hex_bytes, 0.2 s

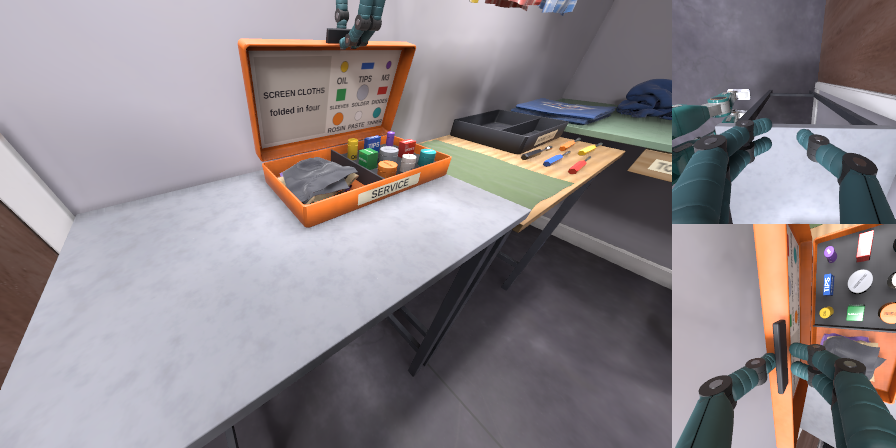R 18 -21 513, -29 85 44, 47 53 -71, 12, tips 0 -15 145, 12 14 146, -12 15 147. L -346 107 58, 1 100 0, -52 0 85, 26, tips 0 22 146, 12 -21 147, -12 -21 147. Base. Head -32 38. Camera 234, 0 62 79, 100 0 0

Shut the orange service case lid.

8048BC7B483280C7FBDF48007EF80680081B80A80080E800800800800800800800CB3800800800800800800800800800800800800800800
